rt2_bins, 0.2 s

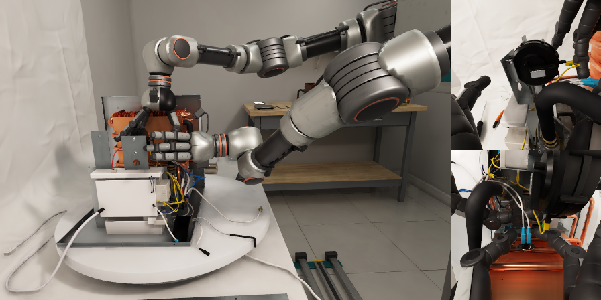R 768 -183 292, 9 17 -98, 100 2 10, 23, tips 0 -21 145, 23 100 131, 0 20 147, -23 100 131. L 769 -99 294, 100 6 0, 5 -94 -32, 100, tips 0 60 145, 23 -103 129, 0 -58 147, -23 -102 130. Base. Camera 662 613 475, -9 -96 -26, -99 10 -3

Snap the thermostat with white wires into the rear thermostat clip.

0 128 128 128 128 128 128 208 128 128 128 128 128 128 128 128 128 128 129 127 128 128 128 128 128 128 54 128 128 128 128 128 128 128 128 128 128 128 128 128 128 128
